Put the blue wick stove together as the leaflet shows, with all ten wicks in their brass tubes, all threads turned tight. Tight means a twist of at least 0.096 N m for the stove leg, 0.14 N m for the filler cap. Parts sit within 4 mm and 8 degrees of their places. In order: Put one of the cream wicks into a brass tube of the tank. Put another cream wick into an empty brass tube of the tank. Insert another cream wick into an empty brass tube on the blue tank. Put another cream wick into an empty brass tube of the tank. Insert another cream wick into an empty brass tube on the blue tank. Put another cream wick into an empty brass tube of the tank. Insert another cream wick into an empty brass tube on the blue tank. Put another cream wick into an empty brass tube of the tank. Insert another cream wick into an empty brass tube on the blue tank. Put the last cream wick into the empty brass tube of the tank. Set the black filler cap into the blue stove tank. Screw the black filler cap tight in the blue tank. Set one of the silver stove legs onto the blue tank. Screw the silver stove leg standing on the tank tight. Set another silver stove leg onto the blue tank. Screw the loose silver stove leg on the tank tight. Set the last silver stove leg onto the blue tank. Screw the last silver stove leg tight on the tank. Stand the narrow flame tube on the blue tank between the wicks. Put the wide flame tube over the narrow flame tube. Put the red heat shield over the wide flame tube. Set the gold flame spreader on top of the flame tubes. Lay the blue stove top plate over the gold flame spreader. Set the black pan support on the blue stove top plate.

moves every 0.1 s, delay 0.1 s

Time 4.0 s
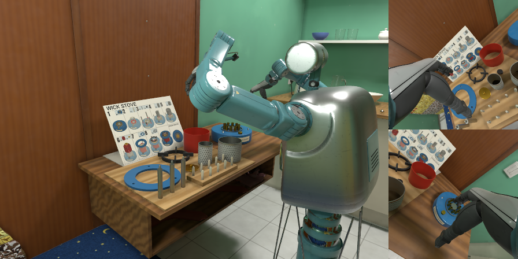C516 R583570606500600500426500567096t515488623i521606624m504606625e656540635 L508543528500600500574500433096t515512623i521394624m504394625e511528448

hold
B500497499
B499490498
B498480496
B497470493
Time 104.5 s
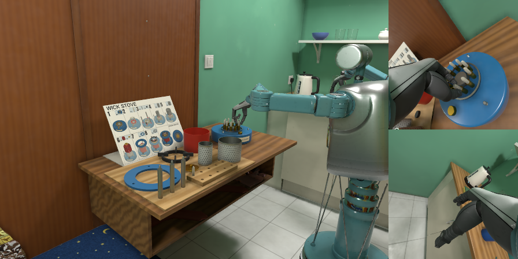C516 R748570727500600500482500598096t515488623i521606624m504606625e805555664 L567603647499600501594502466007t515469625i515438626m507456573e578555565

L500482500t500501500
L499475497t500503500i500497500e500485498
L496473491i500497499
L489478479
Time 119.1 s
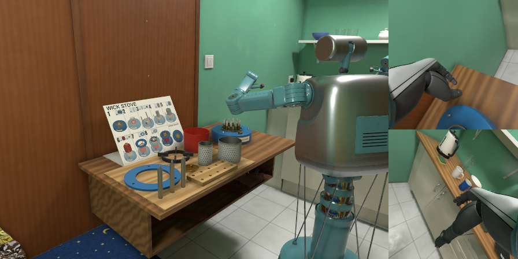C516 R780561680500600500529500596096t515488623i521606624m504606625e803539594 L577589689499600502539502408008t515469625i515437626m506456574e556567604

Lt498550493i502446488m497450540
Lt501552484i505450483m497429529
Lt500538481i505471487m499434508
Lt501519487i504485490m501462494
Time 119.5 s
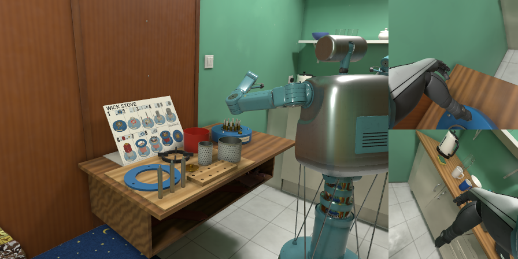C516 R780561680500600500529500596096t515488623i521606624m504606625e803539594 L577589689499600502539502408096t514523617i518380614m503399617e556567604

Lt501507494m501481493
Lt501502497
L500498500
L500492500
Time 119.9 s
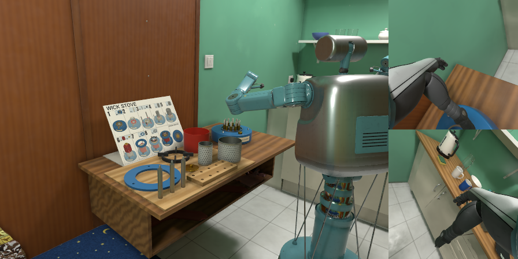C516 R780561680500600500529500596096t515488623i521606624m504606625e803539594 L577589689499600502539502408096t515536607i521370607m504371609e556567604

L500485500
L500476500
L500470500
L501470500
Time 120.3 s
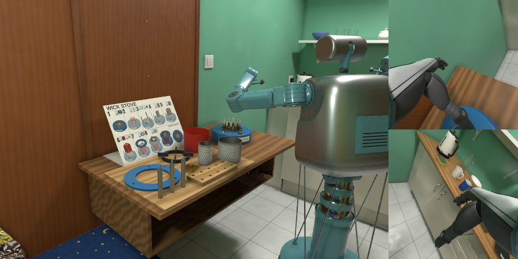C516 R780561680500600500529500596096t515488623i521606624m504606625e803539594 L577581689499600502539502408096t515536606i521370607m504370609e556564606

L500475500
L500482500
L500488500
hold
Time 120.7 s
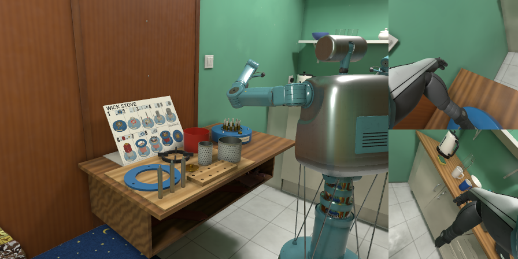C516 R780561679500600500529500596096t515488623i521606624m504606625e803539594 L577571689499600502539502408096t515536606i521370607m504370609e557559608

L500498500
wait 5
L501501500
hold
hold
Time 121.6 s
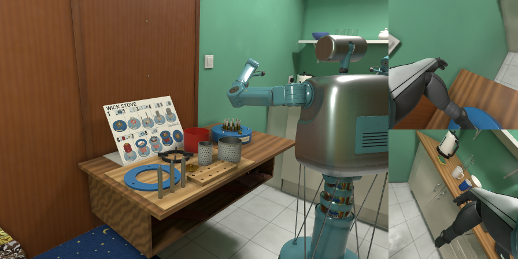C516 R780561679500600500529500596096t515488623i521606624m504606625e803539594 L577570689499600502539502408096t515536606i521370607m504370609e557558609

hold
L499500500
L496502498498501501500
L491505494496504503500
L485509489493506504500e491496491
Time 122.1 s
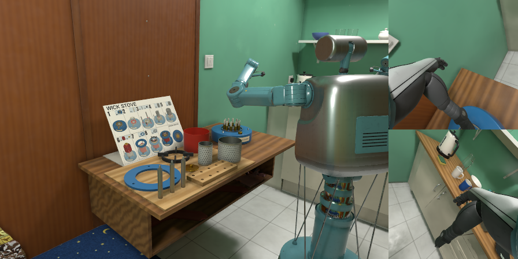C516 R780561680500600500529500596096t515488623i521606624m504606625e803539594 L576571688498600500538500408096t515536606i521370607m504370609e557558609

L479513483490508505500e488495487
L473515478488511506500e486495484
L469517473485514506500e484495481
L464518467483516505500e483494478
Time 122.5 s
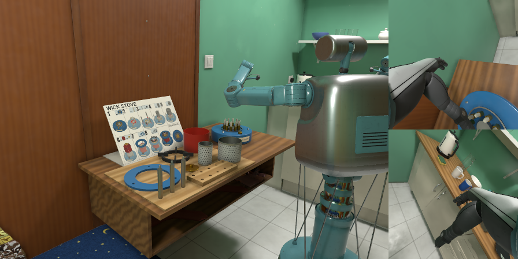C516 R780561679500600500529500596096t515488623i521606624m504606625e803539594 L566577680489598485525488404096t515536606i521370607m504370609e552557604

L461518462481518504500e482493473
L459517456481520502500e482493470
L458517451481521500500e482493466
L457516446481523498500e483493464
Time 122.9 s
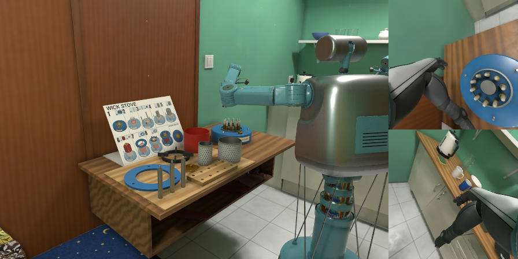C516 R780561679500600500529500596096t515488623i521606624m504606625e803539594 L549584662477591464500463407096t515536606i521370607m504370609e545554592

L459514442482524494500e485492462
L461512440484524491500e487491459
L464510438488525488500e489491459
L469509438491525486500e492492457
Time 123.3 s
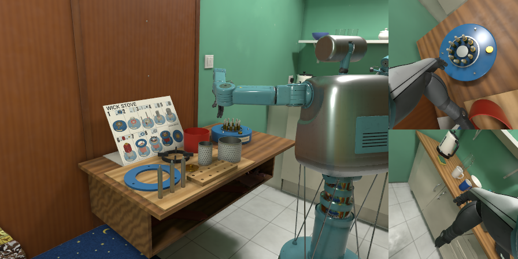C516 R780561679500600500529500596096t515488623i521606624m504606625e803539594 L531590636471583452465444425096t515536606i521370607m504370609e538551576

L473508439495523484500e495493457
L478506440499522483500e498494457
L483505443502521483500
L487504447506519484500
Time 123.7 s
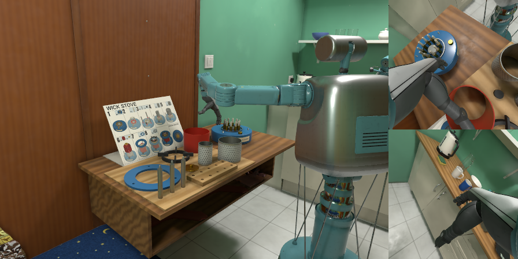C516 R780561680500600500529500596096t515488623i521606624m504606625e803539594 L521593610475587458430454445096t515536606i521370607m504370609e536548557

L490503451509516484500
L493502456511514486500e506496464
L496501461512512488500e507498469
L499501467513510489500e508499472
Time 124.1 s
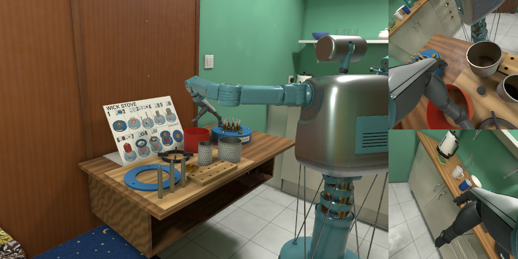C516 R780561679500600500529500596096t515488623i521606624m504606625e803539594 L517595591488596475411478459096t515536606i521370607m504370609e538545540

L500500472512508491500
L500499477511507494500
L500499482510505496500
L500499487507503497500
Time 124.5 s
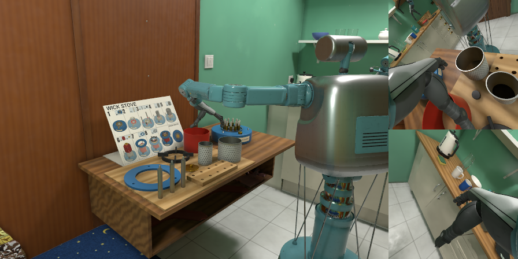C516 R780561680500600500529500596096t515488623i521606624m504606625e803539594 L518594580497600494405495468096t515536606i521370607m504370609e541544529

L500500492504502498500
L500500497502501499500
hold
L500500500
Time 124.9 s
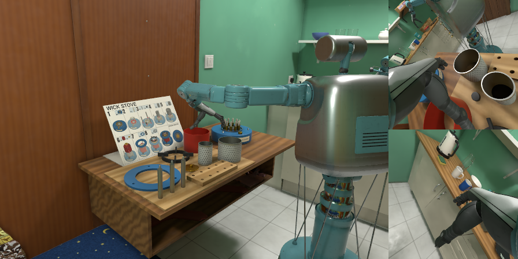C516 R780561679500600500529500596096t515488623i521606624m504606625e803539594 L518594578500600500405500470096t515536606i521370607m504370609e543544525

hold
Li500500501m500501501
L500504500t500495506i500506506m500506506
L500510500t500488510i500512510m500512510
L500519500i500514511m500513510
L500528500t500491506i500514510m500513509
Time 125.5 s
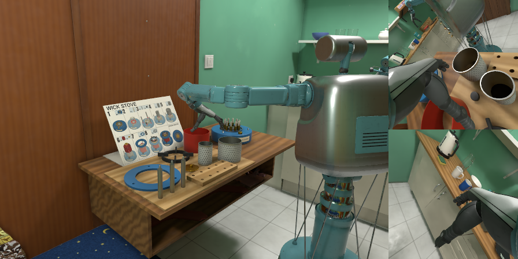C516 R780561679500600500529500596096t515488623i521606624m504606625e803539594 L518597578500600500405500470096t515529613i521378614m504378616e543544525

L501534499t500494503i500514508m500513507
L501536500t500496502i500516506m500513505
L500534500t500496502i500516504m500513503
L500529500t500495503m500511501
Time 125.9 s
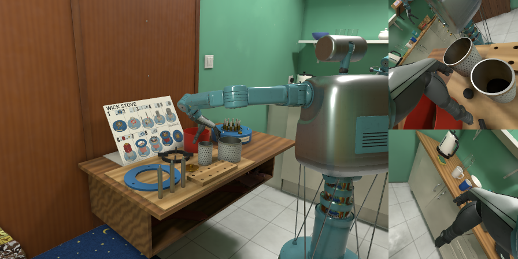C516 R780561679500600500529500596096t515488623i521606624m504606625e803539594 L518612577500600500405500470096t515520618i521397625m504395625e542545527

L500521500t500492504i500508500m500512500
L500514500t500493504i500511500m500512500
L500508500t500490504i500511500m500512500
Lt500489502i500511500m500512500
